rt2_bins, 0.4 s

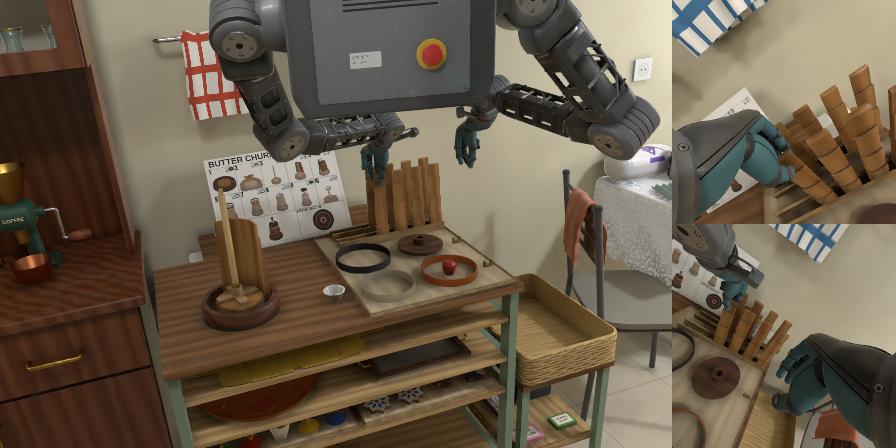R 459 -260 273, 0 0 -100, 98 18 0, 24, tips 15 28 124, 24 66 125, 6 66 126, -10 41 66. L 593 -31 202, 7 2 -100, -95 -30 -8, 10, tips 15 -33 124, 24 -58 126, 6 -59 125, -10 -40 66. Base. Camera -1047 126 749, 92 -1 -38, -5 -100 -8

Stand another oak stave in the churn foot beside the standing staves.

0 128 128 128 128 128 128 192 128 128 128 128 128 128 128 128 128 128 128 128 128 128 128 128 128 128 255 128 127 128 128 130 128 128 131 128 128 128 128 128 128 128
